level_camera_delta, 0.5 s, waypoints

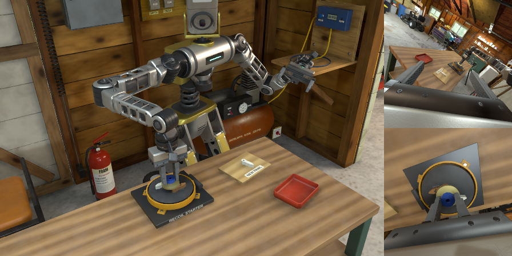R -94 661 863, 0 100 0, -88 0 -47, 31. L 389 509 1264, -45 7 -89, -85 -32 41, 110. Base. Camera 745, -2 49 87, 100 4 0

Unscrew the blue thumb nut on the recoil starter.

R500500500500372500495 L500500500
